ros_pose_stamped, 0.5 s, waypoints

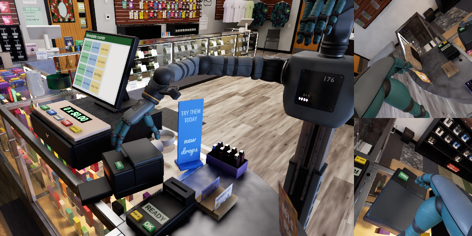R 589 -356 132, 1 3 -100, 96 -28 0, 96, tips 15 -20 119, 21 113 120, 4 114 121, -13 115 116, -28 112 96. L 324 -4 461, 0 0 -100, -100 0 0, 96, tips 15 12 123, 21 -106 124, 4 -106 125, -13 -107 122, -28 -104 102. Camera 979 170 517, -67 -62 -42, -68 73 2
right_pose: {position: {x: 0.5886, y: -0.3562, z: 0.1321}, orientation: {x: -0.799, y: -0.601, z: -0.013, w: 0.012}}
right_gripper: {position: 0.0960}
right_thumb: {thumb_x: 0.0151, thumb_y: -0.0203, thumb_z: 0.1187}
right_index: {index_x: 0.0211, index_y: 0.1134, index_z: 0.1196}
right_middle: {middle_x: 0.0039, middle_y: 0.1141, middle_z: 0.1206}
right_ring: {ring_x: -0.0126, ring_y: 0.1154, ring_z: 0.1165}
right_little: {little_x: -0.0285, little_y: 0.1120, little_z: 0.0963}
left_pose: {position: {x: 0.3235, y: -0.0040, z: 0.4614}, orientation: {x: 0.707, y: -0.707, z: -0.001, w: 0.000}}
left_gripper: {position: 0.0960}
left_thumb: {thumb_x: 0.0150, thumb_y: 0.0120, thumb_z: 0.1231}
left_index: {index_x: 0.0211, index_y: -0.1056, index_z: 0.1242}
left_middle: {middle_x: 0.0040, middle_y: -0.1062, middle_z: 0.1253}
left_ring: {ring_x: -0.0126, ring_y: -0.1069, ring_z: 0.1215}
left_little: {little_x: -0.0282, little_y: -0.1044, little_z: 0.1022}

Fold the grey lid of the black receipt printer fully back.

right_pose: {position: {x: 0.5858, y: -0.3606, z: 0.1092}, orientation: {x: -0.798, y: -0.602, z: -0.012, w: 0.011}}
right_thumb: {thumb_x: 0.0149, thumb_y: -0.0201, thumb_z: 0.1189}
right_index: {index_x: 0.0209, index_y: 0.1132, index_z: 0.1203}
right_middle: {middle_x: 0.0039, middle_y: 0.1146, middle_z: 0.1213}
right_ring: {ring_x: -0.0126, ring_y: 0.1144, ring_z: 0.1175}
right_little: {little_x: -0.0285, little_y: 0.1120, little_z: 0.0972}
left_pose: {position: {x: 0.3242, y: -0.0039, z: 0.4613}, orientation: {x: 0.707, y: -0.707, z: 0.000, w: 0.000}}
